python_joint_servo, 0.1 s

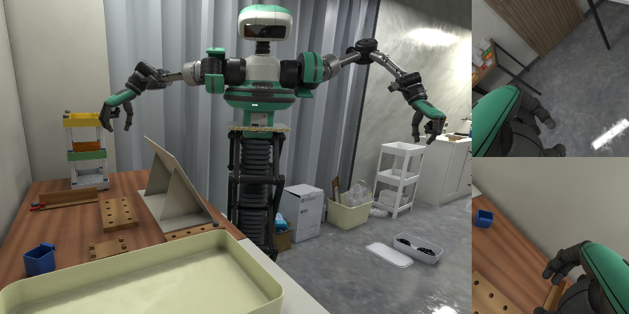R joints 110 116 -110 131 -135 84 -111, 307 -515 340, -5 -6 -100, 61 -79 2, 37, tips 15 21 124, 24 72 125, 6 73 125, -10 40 66, -21 39 59. L joints 37 123 -59 119 79 -32 43, 340 534 344, 0 -1 -100, -91 -40 0, 11, tips 15 -28 124, 16 -65 125, 6 -43 74, -10 -41 66, -21 -39 60. Torso joints 414. Base. Camera 1199 -126 479, -97 2 -25, 1 100 4
right.servo_j([1.919, 2.021, -1.920, 2.291, -2.351, 1.460, -1.941])
right.gripper.move(0.037)
right.move_thumb(0.015, 0.021, 0.124)
right.move_index(0.024, 0.072, 0.125)
right.move_middle(0.006, 0.073, 0.125)
right.move_ring(-0.010, 0.040, 0.066)
right.move_little(-0.021, 0.039, 0.059)
left.servo_j([0.643, 2.149, -1.027, 2.082, 1.387, -0.554, 0.755])
left.gripper.move(0.011)
left.move_thumb(0.015, -0.028, 0.124)
left.move_index(0.016, -0.065, 0.125)
left.move_middle(0.006, -0.043, 0.074)
left.move_ring(-0.010, -0.041, 0.066)
left.move_little(-0.021, -0.039, 0.060)
torso.move(0.414)
base.move(0.000, 0.000, 0.000)

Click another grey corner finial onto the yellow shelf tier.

right.servo_j([1.921, 1.893, -1.971, 2.336, -2.346, 1.468, -1.830])
right.gripper.move(0.036)
right.move_index(0.023, 0.073, 0.126)
right.move_ring(-0.010, 0.040, 0.065)
left.servo_j([0.643, 2.149, -1.026, 2.082, 1.388, -0.554, 0.754])
left.gripper.move(0.012)
left.move_index(0.015, -0.065, 0.125)
left.move_middle(0.006, -0.044, 0.074)
